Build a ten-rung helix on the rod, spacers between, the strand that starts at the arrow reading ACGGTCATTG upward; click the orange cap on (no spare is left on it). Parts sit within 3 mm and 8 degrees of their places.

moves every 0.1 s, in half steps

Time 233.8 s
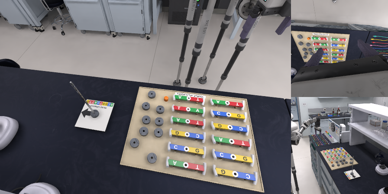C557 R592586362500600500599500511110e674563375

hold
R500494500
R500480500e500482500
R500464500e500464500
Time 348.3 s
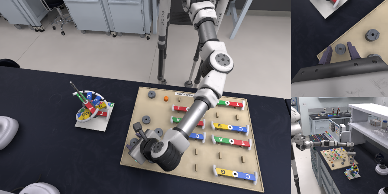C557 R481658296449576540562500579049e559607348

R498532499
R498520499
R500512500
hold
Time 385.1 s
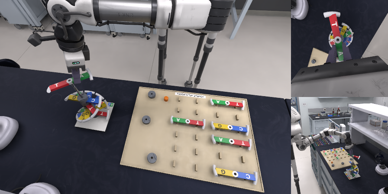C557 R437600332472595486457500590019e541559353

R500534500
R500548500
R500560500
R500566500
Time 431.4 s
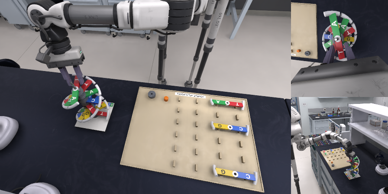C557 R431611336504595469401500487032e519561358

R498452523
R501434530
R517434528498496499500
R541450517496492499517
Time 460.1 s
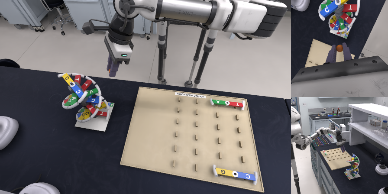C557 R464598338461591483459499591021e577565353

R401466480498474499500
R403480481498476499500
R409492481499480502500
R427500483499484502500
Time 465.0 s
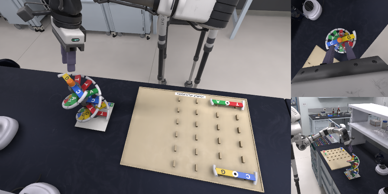C557 R437585333466590474440500580034e544556353

R517454513e501504498
R508474507
hold
R502498501
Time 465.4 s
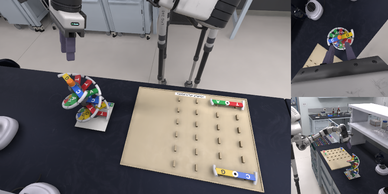C557 R440577335466591474440500580034e544556353

hold
hold
hold
hold
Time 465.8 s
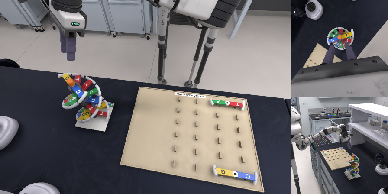C557 R440577335466591474440500580034e544556353

hold
hold
hold
hold
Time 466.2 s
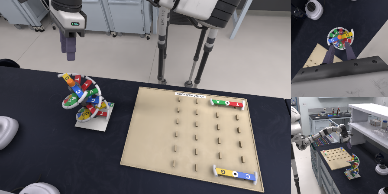C557 R440577335466591474440500580034e544556353

done
